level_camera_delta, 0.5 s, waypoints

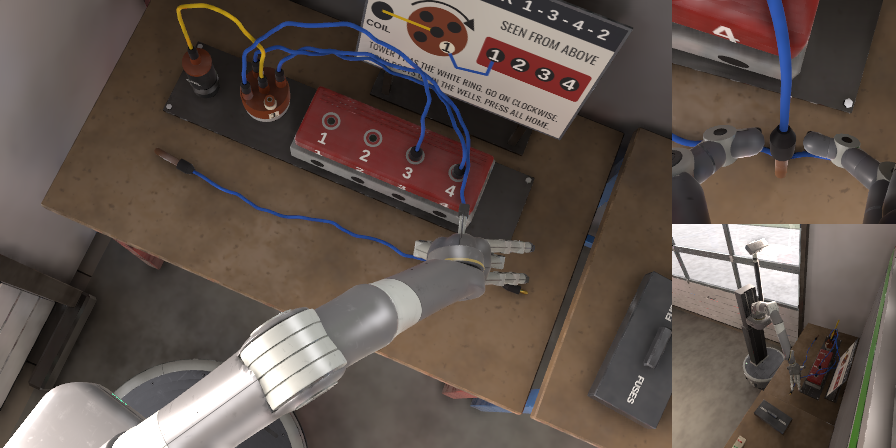R 246 1460 288, 19 93 31, 97 -13 -19, 35, tips 0 -30 158, 30 123 158, 0 28 160, -30 123 159. Base. Camera 1507, 0 97 23, 100 0 0

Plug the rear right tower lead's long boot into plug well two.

R500502501500500500494t500505500i500502498m500496500r500502498
